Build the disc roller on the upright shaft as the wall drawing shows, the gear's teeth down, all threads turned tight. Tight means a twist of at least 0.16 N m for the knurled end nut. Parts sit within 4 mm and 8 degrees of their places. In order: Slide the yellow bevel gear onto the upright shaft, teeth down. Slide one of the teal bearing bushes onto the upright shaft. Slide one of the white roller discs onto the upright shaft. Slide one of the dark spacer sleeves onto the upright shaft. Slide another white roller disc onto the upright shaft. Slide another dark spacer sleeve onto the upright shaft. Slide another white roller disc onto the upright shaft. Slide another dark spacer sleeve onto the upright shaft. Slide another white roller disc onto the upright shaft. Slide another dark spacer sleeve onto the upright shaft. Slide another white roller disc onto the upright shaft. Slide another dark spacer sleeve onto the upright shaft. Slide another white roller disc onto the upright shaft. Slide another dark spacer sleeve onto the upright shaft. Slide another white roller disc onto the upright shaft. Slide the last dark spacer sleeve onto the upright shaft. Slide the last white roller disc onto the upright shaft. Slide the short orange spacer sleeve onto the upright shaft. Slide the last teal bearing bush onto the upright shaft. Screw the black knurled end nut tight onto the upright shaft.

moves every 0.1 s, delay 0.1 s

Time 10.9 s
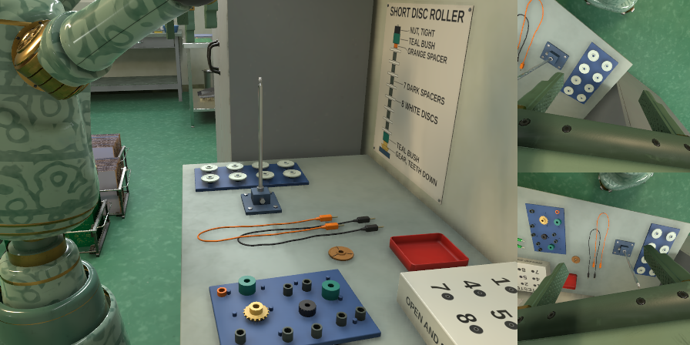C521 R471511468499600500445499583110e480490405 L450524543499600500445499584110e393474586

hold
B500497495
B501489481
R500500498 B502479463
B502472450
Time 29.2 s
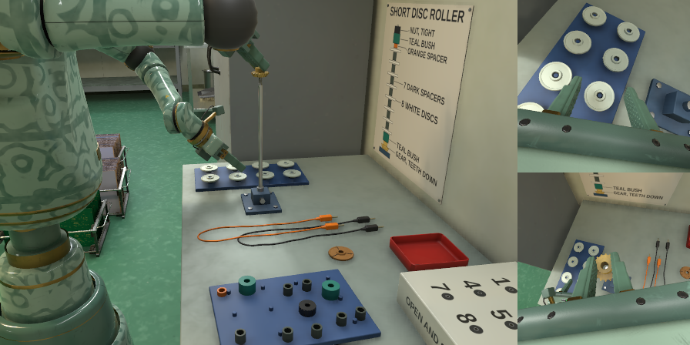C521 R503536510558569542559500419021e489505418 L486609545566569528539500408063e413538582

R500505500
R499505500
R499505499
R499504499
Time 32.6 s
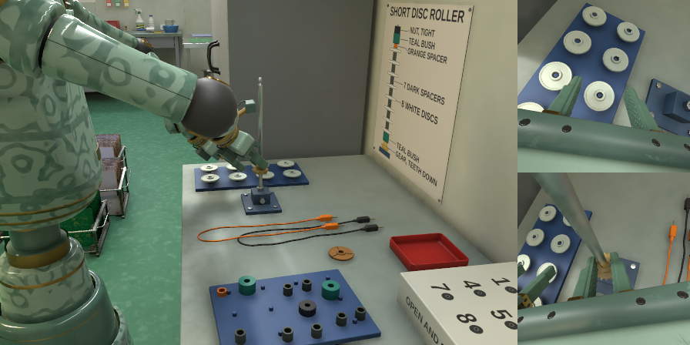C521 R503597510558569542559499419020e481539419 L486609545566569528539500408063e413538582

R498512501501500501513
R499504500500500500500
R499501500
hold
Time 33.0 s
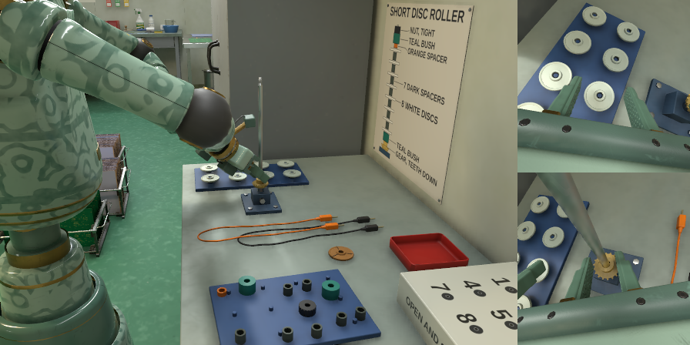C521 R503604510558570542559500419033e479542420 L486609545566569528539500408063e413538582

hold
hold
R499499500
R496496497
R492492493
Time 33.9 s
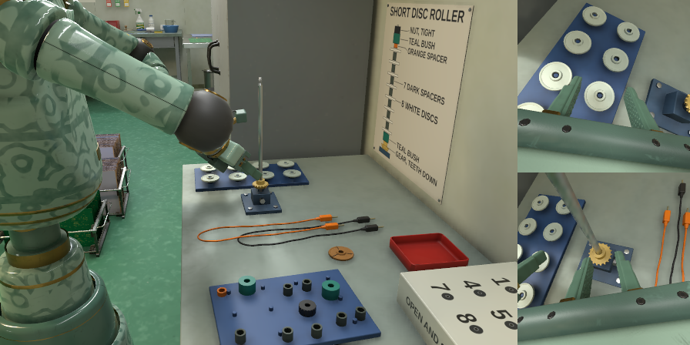C521 R498599502559570541557500418033e480542414 L486609545566569528539500408063e413538582

R516499451500510500500
R522502449500511500500
R524503448500512500500
R524502447500512500500
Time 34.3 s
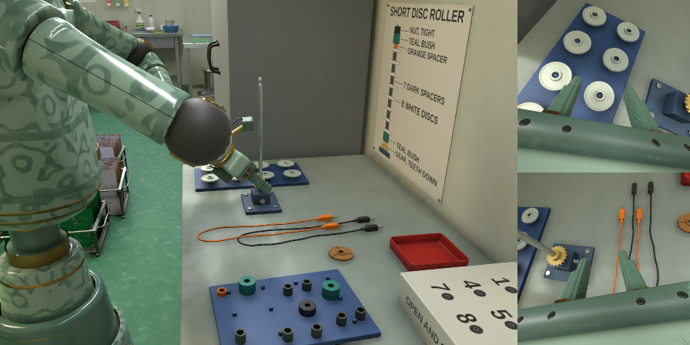C521 R505599481564570532544500410042e480541398 L486609545566569528539500408063e413538582

R523502447500512500500
R523503448500512500500e495490467
R523503447500512500500e494488468
R523502448499511500500
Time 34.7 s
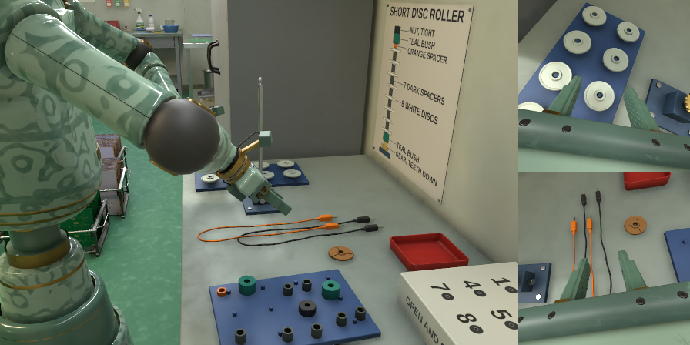C521 R516600458569570520527501404042e478538381 L486609545566569528539500408063e413538582

R523501448499511500500
R522502449500511500500
R522503449500511500500
R521504450499511499500
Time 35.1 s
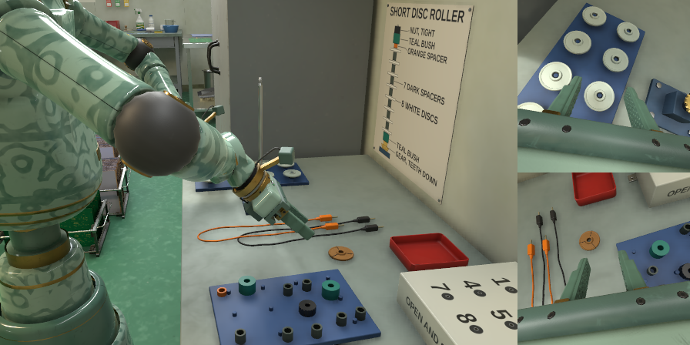C521 R525601435571570508511501401042e473533368 L486609545566569528539500408063e413538582

R518509455499509500500
R514514463500505500500
R509513474500503500500
R504510485
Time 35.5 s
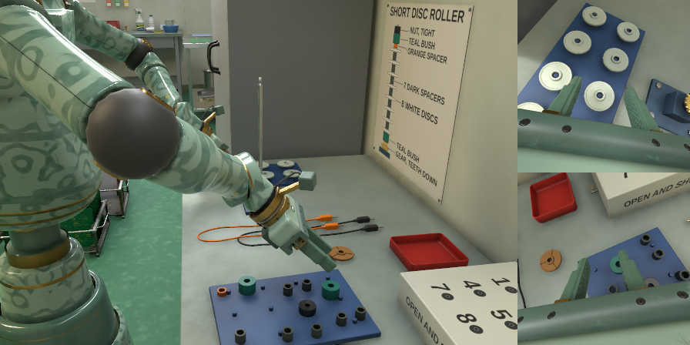C521 R533606417572570500500500400042e469531361 L486609545566569528539500408063e413538582

R501506493
hold
hold
R501504499
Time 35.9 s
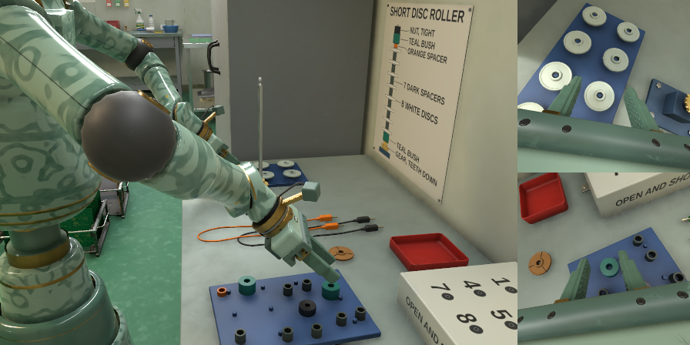C521 R533608414572570499499500400042e468531360 L486609545566569528539500408063e413538582

R502509498
R501515498e502504505
R500518498
R500514499
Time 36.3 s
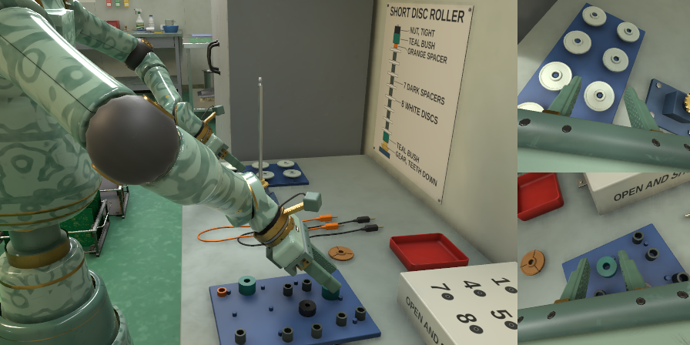C521 R534613413572570499499500400042e469533361 L486609545566569528539500408063e413538582

R500509500
R499505500
hold
hold
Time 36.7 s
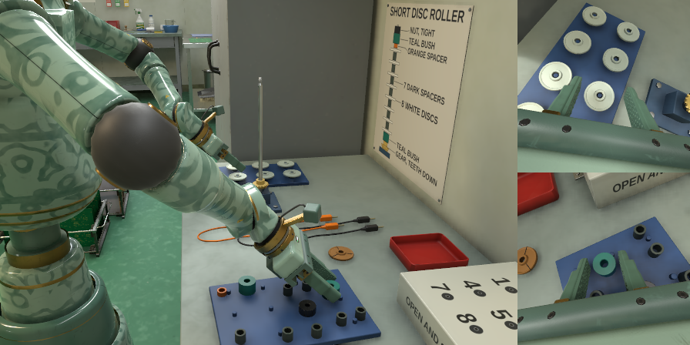C521 R534617413572570499499500400042e469535363 L486609545566569528539500408063e413538582

R500499500500500500485
hold
hold
hold
R500499500500499499496
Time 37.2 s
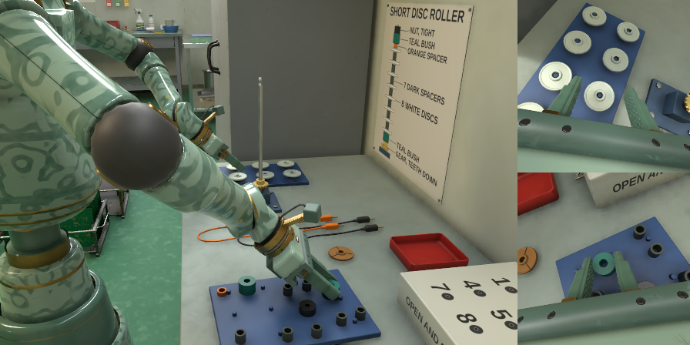C521 R534617413572570499499500400030e469535363 L486609545566569528539500408063e413538582

hold
R499500500500500500500
hold
R500499500
R500495500
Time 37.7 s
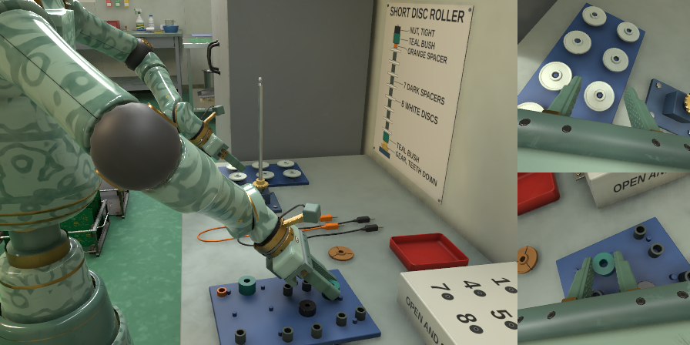C521 R534617413572569499499500400029e469535363 L486609545566569528539500408063e413538582

R500489501
R498480505500499500500
R496471511500498500500
R493466521500496500500
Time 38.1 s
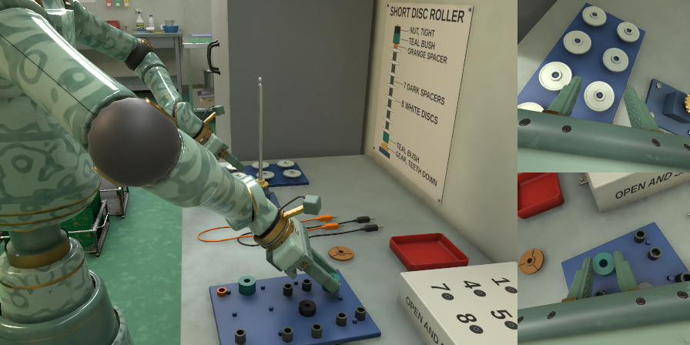C521 R534612414572569500500500400029e469533361 L486609545566569528539500408063e413538582

R491465530500495500500
R489465536500494500500
R488464539500493500500e512490510
R488464539500493500500
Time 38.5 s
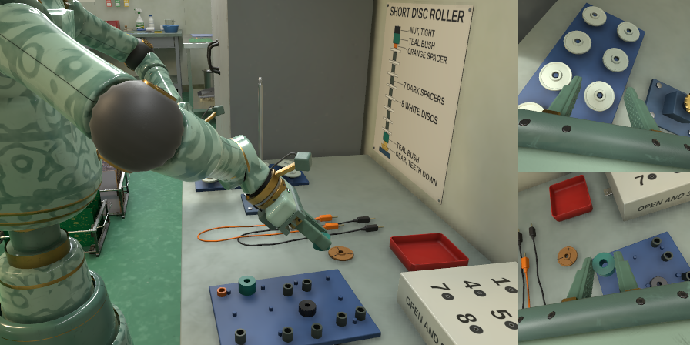C521 R530597427572569506508500400029e471529361 L486609545566569528539500408063e413538582

R488464540500493500500
R488465539500493500500
R487465539500493500500
R487464540500493500500
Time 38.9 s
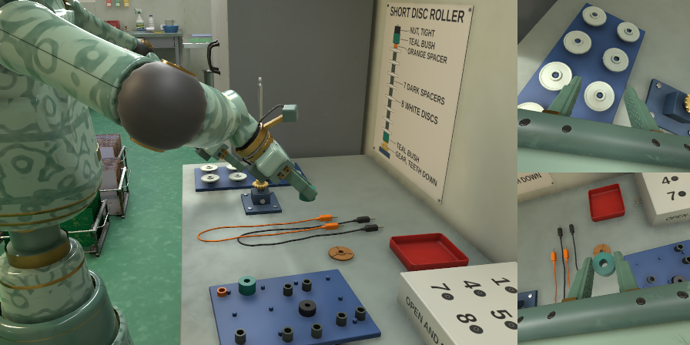C521 R525581444571569513519500402029e477525368 L486609545566569528539500408063e413538582

R488465539500493500500
R488465539500493500500
R487465539500493500500e514483528
R487464539501493500500
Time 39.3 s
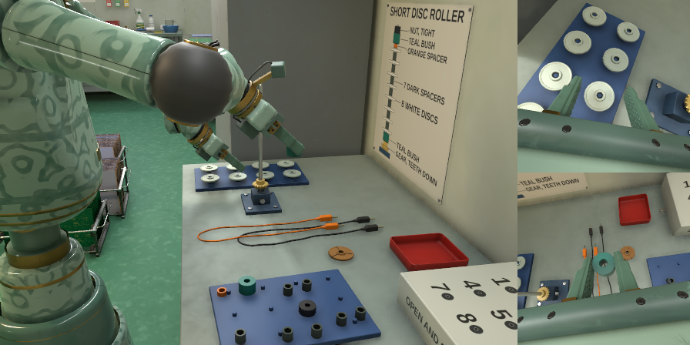C521 R519566461569570521529499404029e483520378 L486609545566569528539500408063e413538582

R487464539501493500500
R487465539500493500500 L499500500
R487464539500493500500
R486464539500493500500
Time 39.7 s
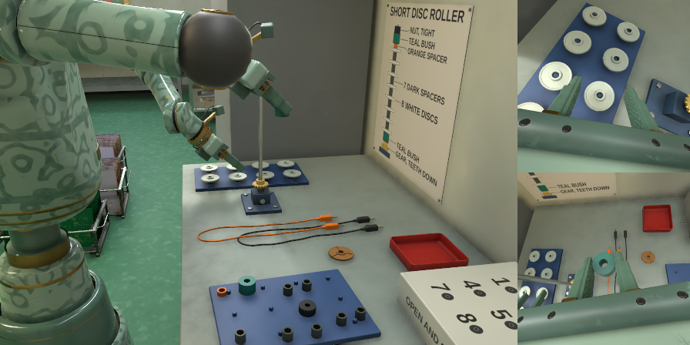C521 R513550478566569528540500408029e488512392 L486609545566569528539500408063e413538582

R486466539500492500500
R486473539501491500500
R487482538501491500500
R488492535500492500500
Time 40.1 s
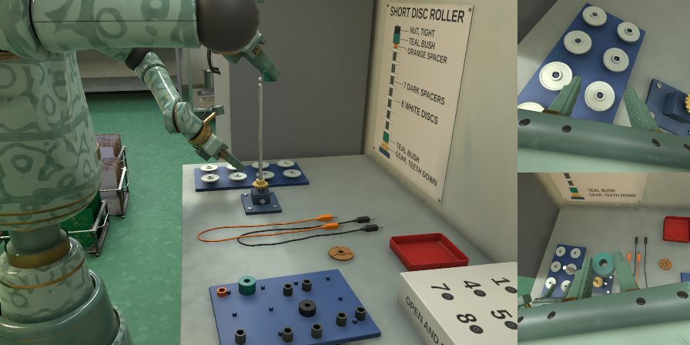C521 R507536496562570536550500414029e490504407 L486609545566569528539500408063e413538582

R488502531500493500500
R492505521501495500500
R495505512
R498503504
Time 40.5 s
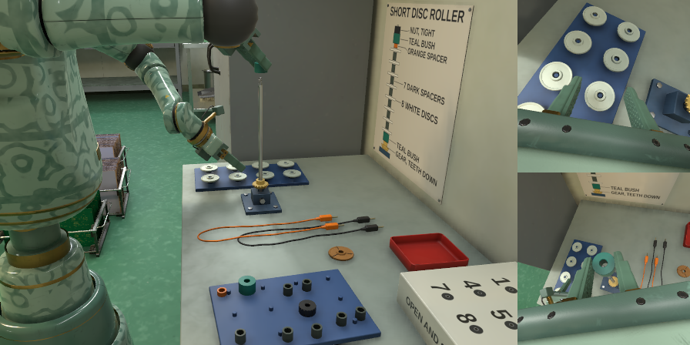C521 R503535509558570542559500419029e489504417 L486609545566569528539500408063e413538582

hold
hold
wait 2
R500502499
R500505499
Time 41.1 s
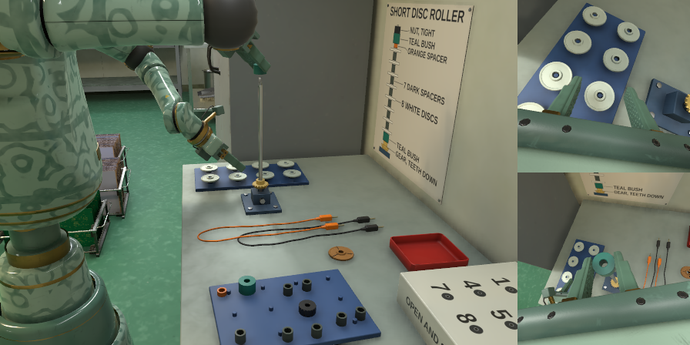C521 R503536510558570543559500419029e489505418 L486609545566569528539500408063e413538582

R499509500
R499514500 L500500500
R499521499 L500504500
R500528499 L501509500
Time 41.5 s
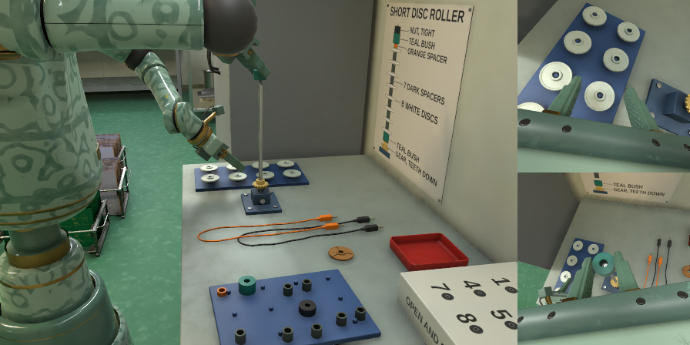C521 R503540510558570543559500419029e489507418 L486609545566569528539500408063e413538582

R499537500 L501514501
R499543500 L501516501
R499548499 L500514500
R499549499 L500509499500500500485
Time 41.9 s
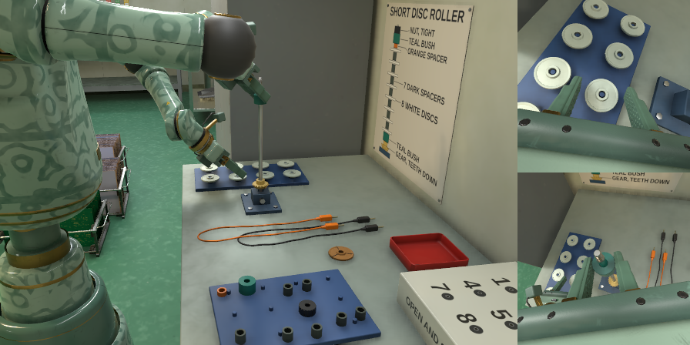C521 R503556510558570542559500419029e488517418 L486615546566569528539500408063e414540580

R499548500 L500504500
R498548500
R498548500500499499500
R498548500 L499501500500500500497
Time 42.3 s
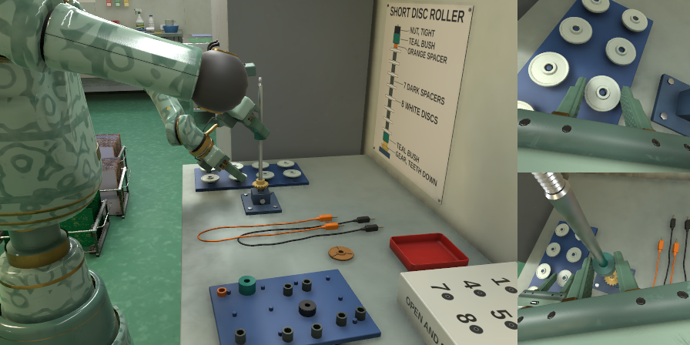C521 R503578510558570542559500419029e485529418 L487617545567569528539500408050e414542579

R498545500
R498539499 L499500500
R498526500 L499497500
R498514500500500501512 L500490500
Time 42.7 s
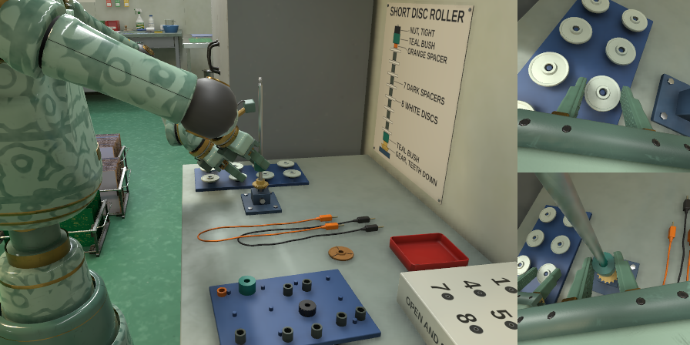C521 R503597510559569542559499419029e481539419 L487617545567569528539500408050e414542579

R498505499 L502477499
L502466498500499500500
R500499500 L505459494500498500500
R500499500 L508453492500498500500e509482504
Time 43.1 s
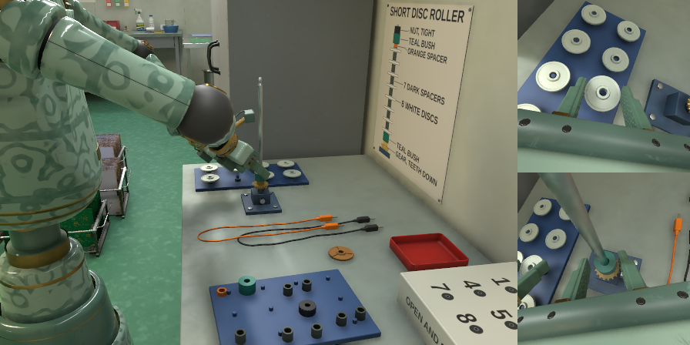C521 R503601510558570542559500419041e480541419 L487608545566569528539500408050e413538582

R497496497 L509450490500497500500e513480502
R493492494 L509449490
R488488487 L510448489500498500500
R486487479500502500500 L510449489
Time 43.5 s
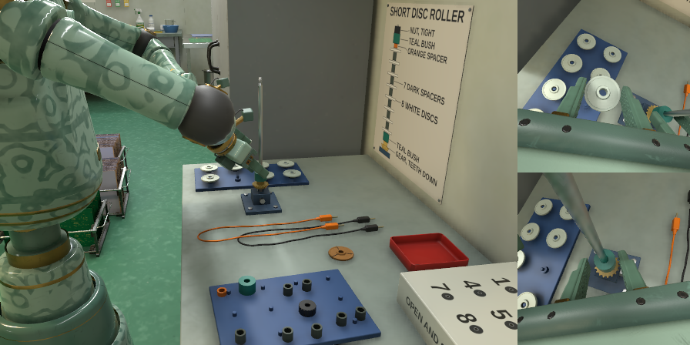C521 R501600509558570542559500419041e480541418 L490587541566569530542499409050e418530583

R493491468500505500500 L510449489500502500500
R502497460500508500487 L510449488500506500500
R511501454500510500500 L510448487500509500500
R517503450500511500500 L510449487501511500500
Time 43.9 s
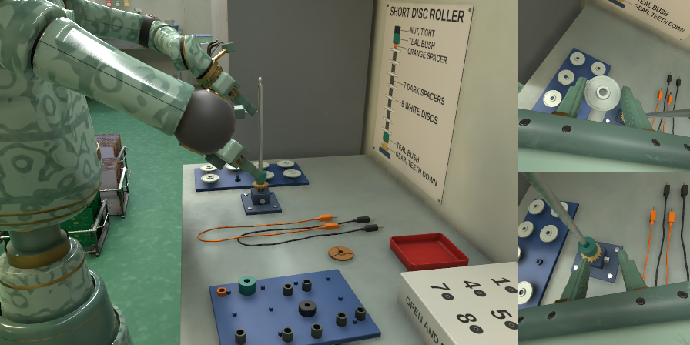C521 R498596496561570538554500416032e481541407 L495565536567569528539499408050e423521583

R518504449500512500500e498496463 L510449487501512500500
R518504450500512500500e497494465 L509451486500512500500
R519504449500511499500 L505459483499512500500
R518505450499511500500 L499470478500512500500
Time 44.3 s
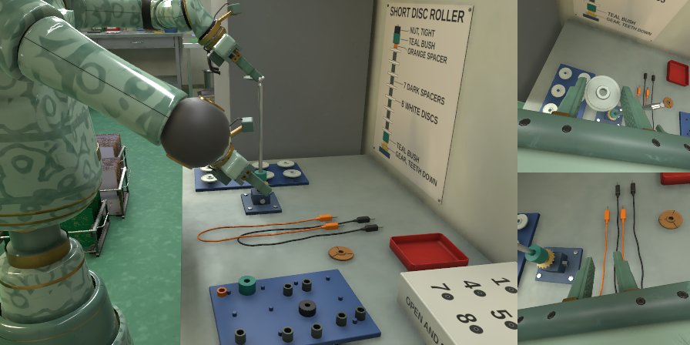C521 R506597474566570528538501408028e480540390 L499543530570569516522500402050e424509583

R517504450499511500500 L492484472500512500500
R517504450500512500500 L486497468500512500500
R518504449500512500500 L483504469500510499500
R517504450500511500500 L485506474499506500500
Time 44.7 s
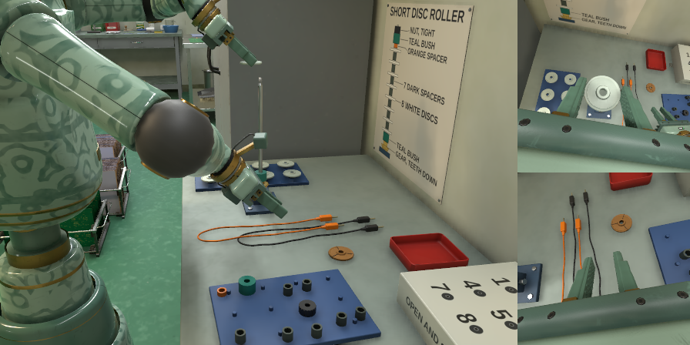C521 R513599451570570516522500402028e476537375 L496535518572570503503500400050e427505582

R516505451500511500500e490488475 L490505482
R516506452499510500500 L494504489500501500500
R514510457499508500500 L497502496
R511515464500505500500
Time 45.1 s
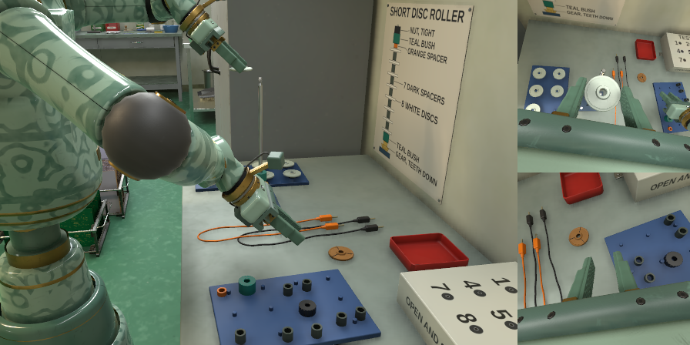C521 R521602430572570504506500400028e471532364 L491537510572569498498500400050e430505579

R506514476500503500500
R502510486
R501505494
hold
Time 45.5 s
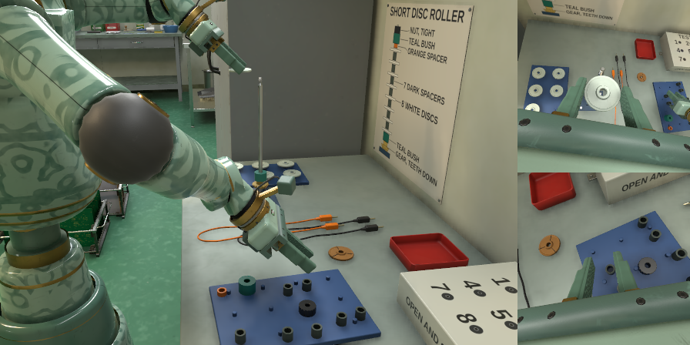C521 R524607418572570500500500400028e468532359 L491537510572569498498500400050e430506579

hold
L503499500
L506500500
L511501501
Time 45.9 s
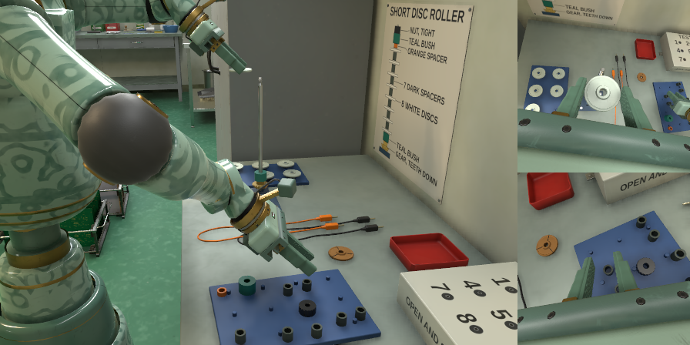C521 R524608418572570500500500400028e467532359 L492537510572569498498500400050e430506579

L516501501
L518501502
L517501502
L513501501
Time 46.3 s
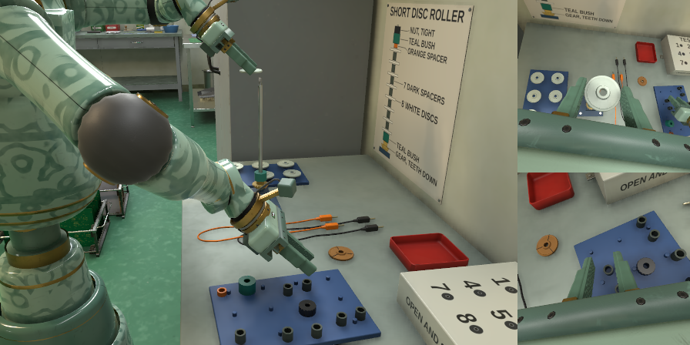C521 R524608418572570500500500400028e467532359 L498538510572569498498500400050e431507577

L508501500
L503500500
hold
hold
